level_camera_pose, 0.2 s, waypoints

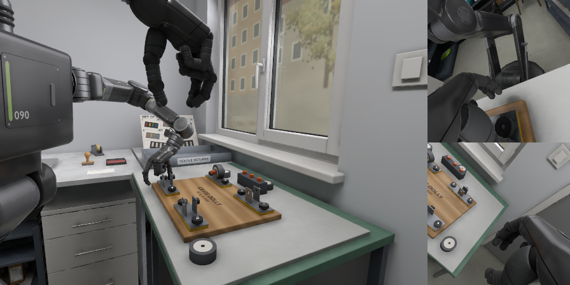R -53 -13 345, 0 100 0, 81 0 58, 37, tips 15 21 124, 24 72 125, 6 73 125, -10 40 66, -22 39 59. L -208 281 850, 0 100 0, 76 0 65, 78, tips 15 0 124, 24 -92 125, 7 -92 125, -10 -40 65, -22 -40 59. Base. Camera 335, 0 15 99, 100 -2 0
R487497336500600500581500558037t500500500i500500500m500500500r500500500l500500500 L448570462500600500576500565078t500500500i500500500m500500500r500500500l500500500 B500500500

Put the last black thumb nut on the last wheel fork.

Ri501499500m500499500 L447570462500600499576500565075t500497500r500499500
